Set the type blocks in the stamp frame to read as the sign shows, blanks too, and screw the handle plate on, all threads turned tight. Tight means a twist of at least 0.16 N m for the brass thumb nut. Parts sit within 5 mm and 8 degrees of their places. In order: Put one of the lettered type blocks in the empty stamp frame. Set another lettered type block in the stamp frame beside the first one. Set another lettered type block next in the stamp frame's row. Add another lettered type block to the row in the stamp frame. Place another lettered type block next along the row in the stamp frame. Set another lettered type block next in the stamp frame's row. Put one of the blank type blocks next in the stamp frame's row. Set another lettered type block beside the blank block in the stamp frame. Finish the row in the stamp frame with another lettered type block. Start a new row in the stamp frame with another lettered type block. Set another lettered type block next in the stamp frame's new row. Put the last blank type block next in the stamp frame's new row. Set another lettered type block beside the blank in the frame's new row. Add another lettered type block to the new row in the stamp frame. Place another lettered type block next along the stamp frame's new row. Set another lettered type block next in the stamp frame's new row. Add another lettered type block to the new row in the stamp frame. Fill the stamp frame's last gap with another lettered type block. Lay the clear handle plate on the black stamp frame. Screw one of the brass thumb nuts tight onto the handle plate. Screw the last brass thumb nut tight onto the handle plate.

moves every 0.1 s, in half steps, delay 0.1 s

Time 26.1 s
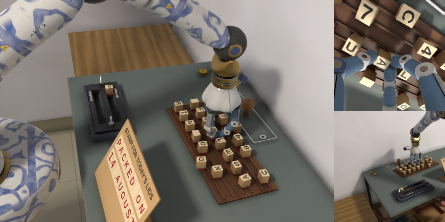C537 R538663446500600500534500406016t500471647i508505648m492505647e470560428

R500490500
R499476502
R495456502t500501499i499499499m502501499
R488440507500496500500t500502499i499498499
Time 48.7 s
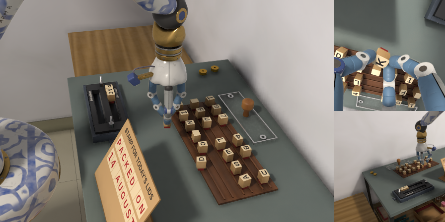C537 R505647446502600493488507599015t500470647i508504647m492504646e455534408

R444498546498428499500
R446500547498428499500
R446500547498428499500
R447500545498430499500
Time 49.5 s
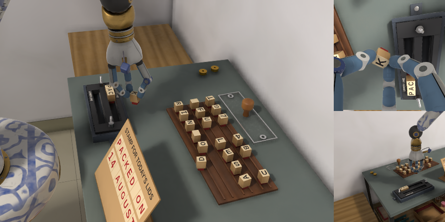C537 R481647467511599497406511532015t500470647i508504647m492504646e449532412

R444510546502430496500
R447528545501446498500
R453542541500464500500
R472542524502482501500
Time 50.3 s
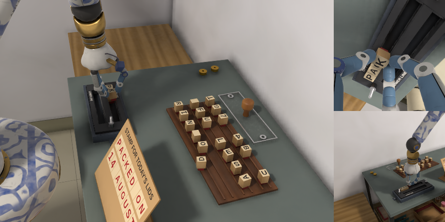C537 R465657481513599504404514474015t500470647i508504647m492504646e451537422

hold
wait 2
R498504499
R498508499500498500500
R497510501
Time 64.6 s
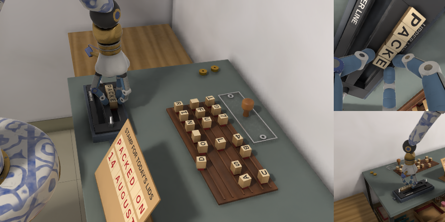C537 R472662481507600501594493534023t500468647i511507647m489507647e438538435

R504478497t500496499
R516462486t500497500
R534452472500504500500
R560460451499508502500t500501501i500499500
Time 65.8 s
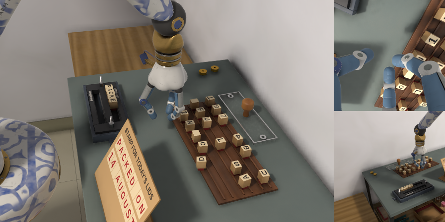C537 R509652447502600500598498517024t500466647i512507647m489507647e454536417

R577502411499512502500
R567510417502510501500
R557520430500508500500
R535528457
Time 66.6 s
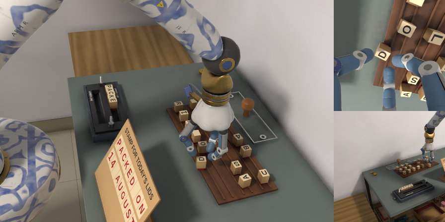C537 R531658422500600500600500507024t500466647i512507647m489507647e468545407

hold
hold
hold
R500510500
R502518501
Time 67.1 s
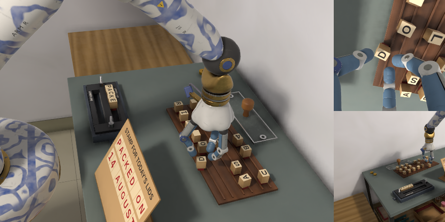C537 R531658422500600500600500507024t500466647i512507647m489507647e468545407

R502520501500502500500
R500518500
R498512499
R498508499
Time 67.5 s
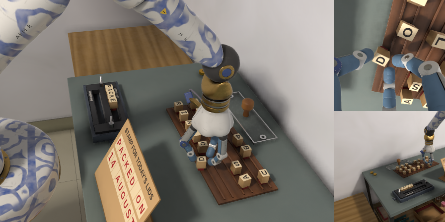C537 R531662422500600500600500506024t500466647i512507647m489507647e470547408

hold
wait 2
Rt500505500i497499500m503498500
hold
Rt500505500
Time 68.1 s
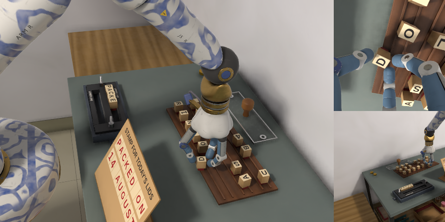C537 R531663422500600500600500506023t500467647i511506647m489506647e470548408

Ri497498499
Rt500504500m502499499
Rt500505499m502498498
Rt500507499i498497500
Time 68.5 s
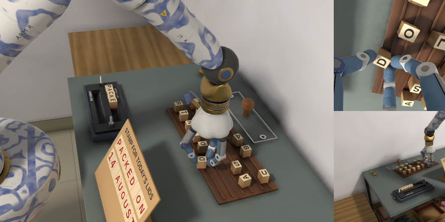C537 R531663422500600500600500506017t500470647i508506647m491506647e470547408

Rt500507498
Ri499496500m502497499
Rt500505498i498494499m502495499
hold
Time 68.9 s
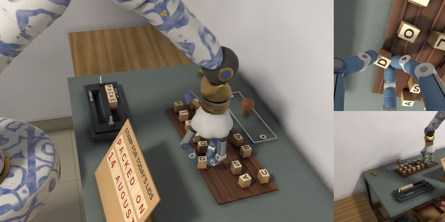C537 R531663422500600500600500506016t500472647i508506648m491506647e470547408

hold
R500490500
R499476502
R496454505500498500500
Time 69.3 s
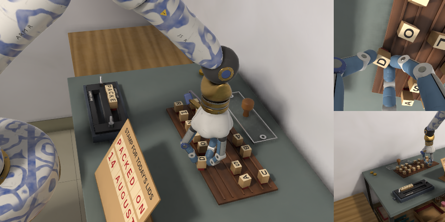C537 R531662422500600500600500506016t500471647i508504648m492505647e470547408

R487438509500492500500
R469444523500470500500
R453458537499444502500
R452474539498432504500
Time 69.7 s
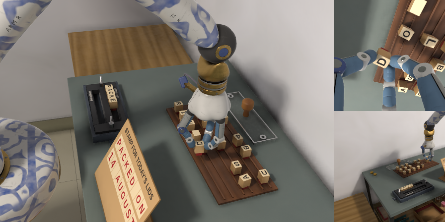C537 R527651425500600500599500517016t500471647i508504648m492505647e463540407

R454484535498426504500
R454492535498424504500
R454496535498426504500
R456498536498426504500
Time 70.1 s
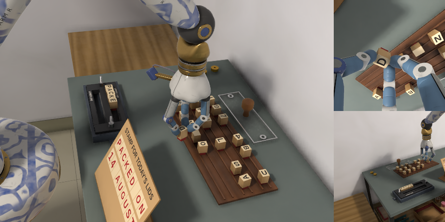C537 R517647433499600498575502567016t500471647i508504648m492505647e458536406

R456498536498426504500
R454500535496426503500
R454500535497424501500
R454500535497426501500
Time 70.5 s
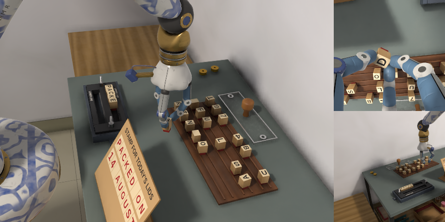C537 R507647441499600495526505596016t500471647i508504648m492505647e455534407

R453500537497426501500
R455498538497426501500
R454498535498424499500
R452500534498424499500
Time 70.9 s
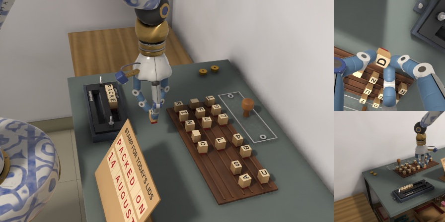C537 R498647449502600493476507597016t500471647i508504648m492505647e452532408

R455500533498426499500
R456500534499426497500
R455500533499426497500
R454500535499426497500
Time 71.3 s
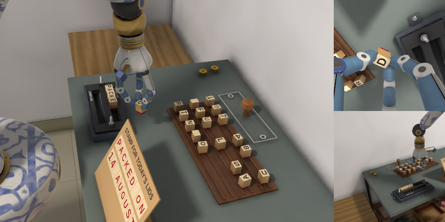C537 R488647456507600494427510567016t500471647i508504648m492505647e449531409

R454502535499426497500
R455504533501426498500
R455510533501428498500
R452528534501440498500
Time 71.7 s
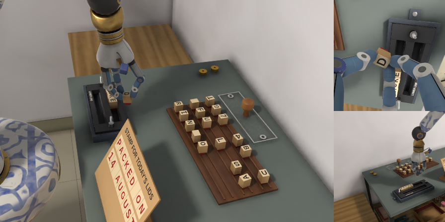C537 R477647465512599498402513516016t500471647i508504648m492505647e447530410

R456542534501456498500
R474540521501476498500
R493532505
R498518499
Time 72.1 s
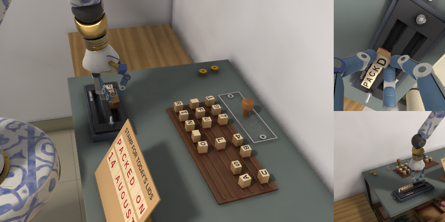C537 R468655473514599504404514475016t500471647i508504648m492505647e449533416

R500504500
hold
hold
R500500500
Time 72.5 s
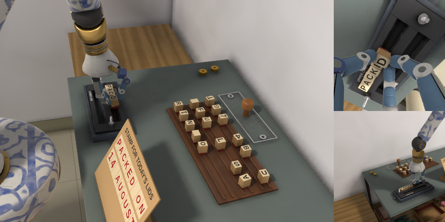C537 R467657472514599504404514475016t500471647i508504648m492505647e450534417

R499504502497502501500
R499508502494502504500
R500510504491502505500
R501510503
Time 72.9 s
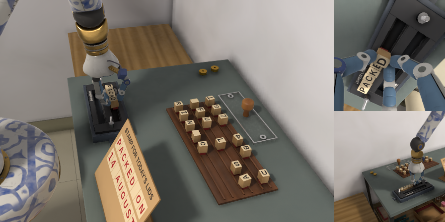C537 R467658473512599501404512475016t500471647i508504648m492505647e451535418

R499508502
R497506501
hold
R500502500
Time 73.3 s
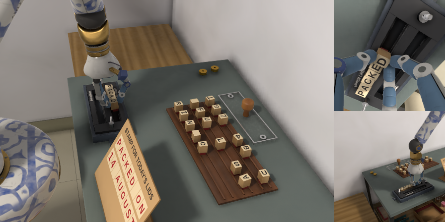C537 R467660473511599499404511476016t500471647i508504648m492505647e452537420

R498504499
R499504502498500504500
R501502503498500508500
R504504502497500512500
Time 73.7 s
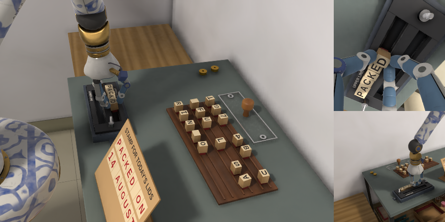C537 R467661473510600498403509476016t500471647i508504648m492505647e453538421

R505506503496500513500
R503508504496500513500
R503508504499500511500
R503504504501500507500
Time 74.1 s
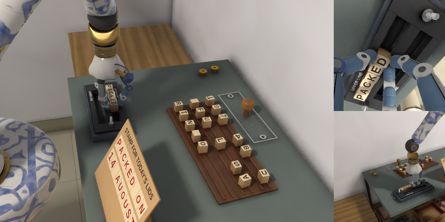C537 R468662474500600496403499475016t500471647i508504648m492505647e459542420

hold
hold
Rt500495500i502501500m498501500
hold
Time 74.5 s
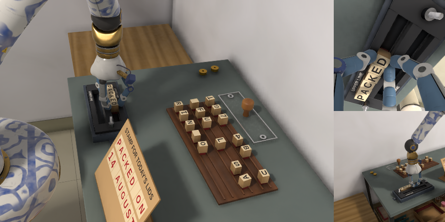C537 R468663474498600496403497475015t500471647i508504648m492505647e461543419

Rt500496499i503501500m497501500
Rt500496499i503501500m498501500
Rt500498500i501500500m499500500
Ri499500500m501500500
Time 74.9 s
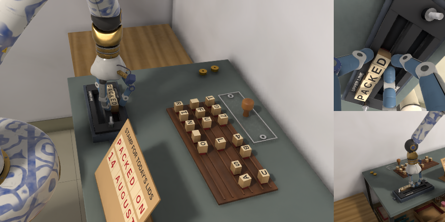C537 R468663474498600496403497475023t500465646i511506648m489506647e461543419

Rt500501501
hold
hold
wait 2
R501490498
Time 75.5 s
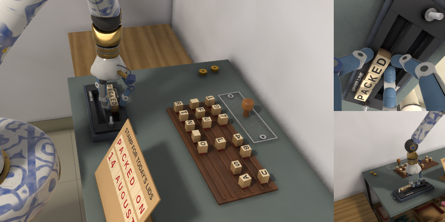C537 R468663474498600496403497475022t500466647i509506648m490506647e461543419

R504476497498502499500
R518462491498512499500
R537454485500524500500i501500500m499500500
R557462475502542501500i503501500
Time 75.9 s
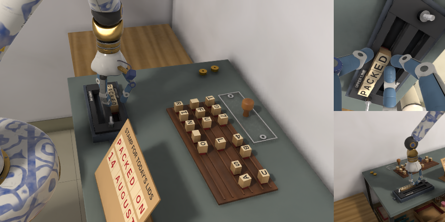C537 R469658473498600495402498479022t500466647i509506648m490506647e459541417

R569476469503558499500m498500500
R577486466501566498500i503502500
R578494465501566498500m499501500
R579498465501566498500t500500499i501501499
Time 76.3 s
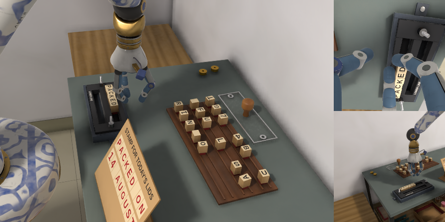C537 R482652468497600498401498513024t500466647i512506648m489506647e459538410

R579500465499566497500i500500499
R579500465499566497500i499499499
R579500465499564497500
R578500465499564497500
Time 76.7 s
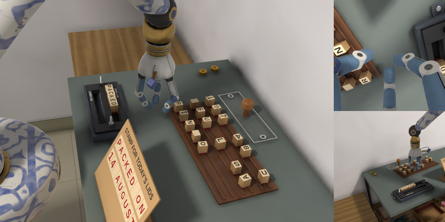C537 R501652459498600499424499565025t500466646i512507647m489507647e463540408

R579502465499564497500
R577510466499558497500
R569520469499548497500
R543526481501528498500
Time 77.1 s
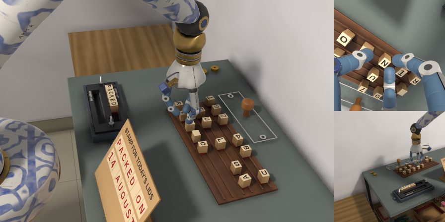C537 R519653451499600500463500593025t500466646i512507647m489507647e468545407

R520528492501510498500
R505518498
hold
hold
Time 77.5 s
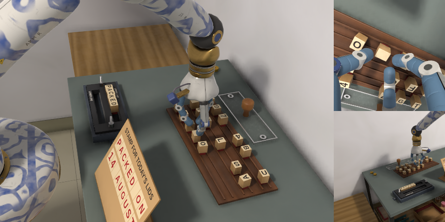C537 R525658448499600500475500597025t500466646i512507647m489507647e472549408

hold
R499508502
R499518502
R500520500
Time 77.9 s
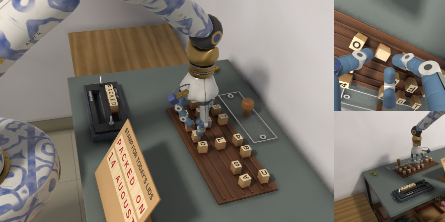C537 R525658448500600500475500597025t500466646i512507647m489507647e472549408

R498516499
R498512499
R500508500
hold
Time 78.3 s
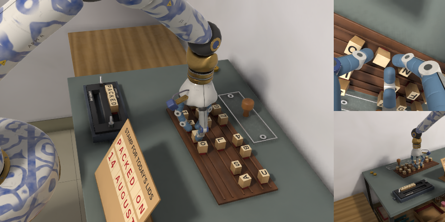C537 R525662448500600500475500597025t500466646i512507647m489507647e473551409

hold
R500500500
hold
Rt500505500i497499500m503498499
hold
Ri497499500m503498500
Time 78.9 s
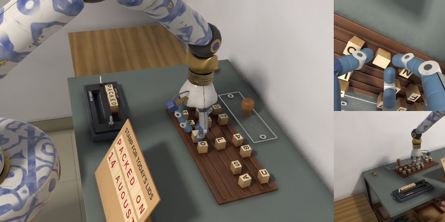C537 R525663449500600500475500597024t500467646i511506647m489507647e473551409

Rt500503500i497498499m501499500
Rt500504500m501499500
Ri497498499m501498500
Rt500505500i498498500m502498500
Rt500505499i498497500m502497499
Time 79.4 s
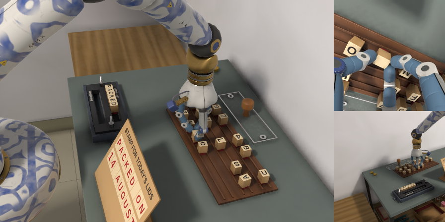C537 R525663448500600500475500597017t500471647i509506647m491506647e473551409

Rt500506499m502497499
Rt500506498i497495498m502497498
Ri496494497m501497498
hold
hold
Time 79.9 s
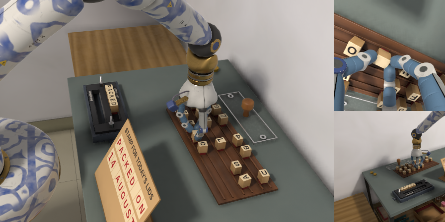C537 R525663448500600500475500597016t500472647i508505648m492505647e473551409

R500490500
R500476500
R495454502
R484438505498506499500
